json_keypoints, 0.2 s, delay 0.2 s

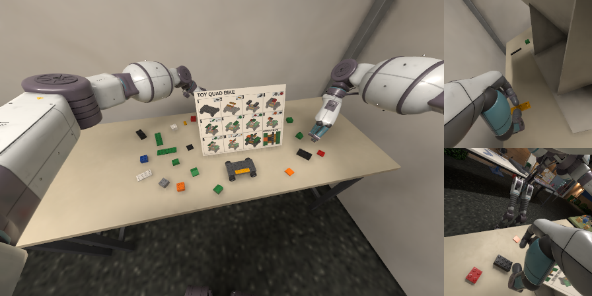R 723 -356 127, 0 -1 -100, -85 53 -1, 26, tips 24 26 133, 25 90 135, 9 55 93. L 939 172 50, 1 0 -100, -46 89 -1, 1, tips 24 -42 134, 27 -71 136, 9 -55 85. Base. Head 6 51. Camera 219 8 605, 63 7 -77, 11 -99 0
{"right": {"points": [723.1, -355.2, 247.2, 742.9, -368.4, 127.4, 704.1, -343.9, 127.0], "thumb": [24.1, 26.2, 133.3], "index": [24.9, 90.4, 134.9], "middle": [8.6, 54.5, 92.6]}, "left": {"points": [937.7, 172.1, 170.5, 934.3, 181.1, 50.4, 944.0, 162.4, 50.6], "thumb": [23.9, -41.5, 133.5], "index": [26.9, -71.5, 135.8], "middle": [8.6, -54.7, 85.4]}, "base": [0.0, 0.0, 0.000], "head": [0.109, 0.885]}

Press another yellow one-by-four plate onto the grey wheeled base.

{"right": {"points": [723.1, -354.8, 247.0, 742.7, -368.1, 127.2, 704.1, -343.7, 126.8], "thumb": [23.8, 25.8, 133.1], "index": [24.9, 90.5, 134.9], "middle": [8.0, 54.4, 92.5]}, "left": {"points": [931.8, 234.8, 188.4, 928.0, 243.0, 68.3, 937.3, 225.3, 68.5], "thumb": [25.7, -52.1, 129.0], "index": [28.9, -62.0, 130.3], "middle": [8.6, -54.7, 82.8]}, "base": [-0.1, 0.0, 0.000]}
